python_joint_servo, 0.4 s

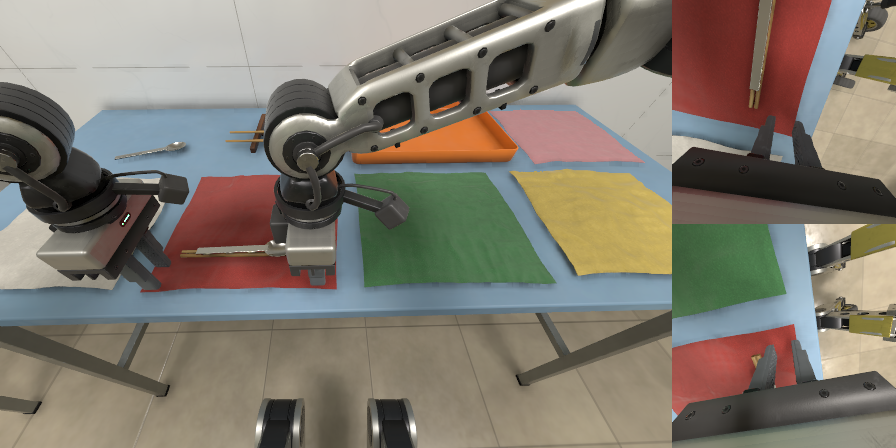R joints 110 9 -106 112 -75 71 6, 313 26 29, 0 0 -100, -100 -3 0, 22. L joints 103 73 -101 135 -87 88 -26, 308 254 29, 0 0 -100, -100 -3 0, 25. Torso joints 254. Base. Head 0 49. Camera 118 0 344, 66 0 -75, 0 -100 0
right.servo_j([1.924, 0.154, -1.851, 1.952, -1.316, 1.243, 0.108])
right.gripper.move(0.022)
left.servo_j([1.791, 1.265, -1.767, 2.362, -1.514, 1.532, -0.456])
left.gripper.move(0.025)
torso.move(0.254)
base.move(0.000, 0.000, 0.000)
head.move(0.000, 0.849)

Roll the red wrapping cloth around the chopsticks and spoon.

right.servo_j([1.917, 0.152, -1.859, 1.955, -1.326, 1.235, 0.114])
left.servo_j([1.779, 1.266, -1.773, 2.362, -1.529, 1.522, -0.456])
head.move(-0.001, 0.850)
